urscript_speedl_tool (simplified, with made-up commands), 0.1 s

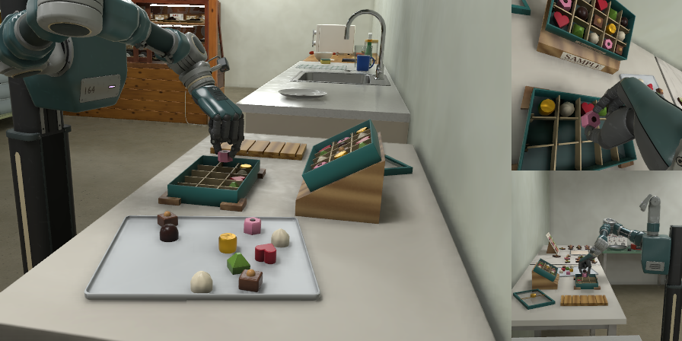R -57 272 1057, 0 100 1, 78 1 -62, 13, tips 15 26 124, 15 65 125, 7 44 69, -10 41 61, -22 40 55. Base. Camera 352, 1 29 96, 100 -3 0

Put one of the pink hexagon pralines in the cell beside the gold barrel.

speedl(in_tool([0.141, -0.111, 0.048, 0.04, 0.00, 0.06]), a=5)
rq_move(255)
set_thumb([0.000, 0.000, 0.000])
set_index([0.000, 0.000, 0.000])
set_middle([0.000, 0.000, 0.000])
set_ring([0.000, 0.000, 0.000])
set_little([0.000, 0.000, 0.000])
set_base([0.000, 0.000, 0.00])
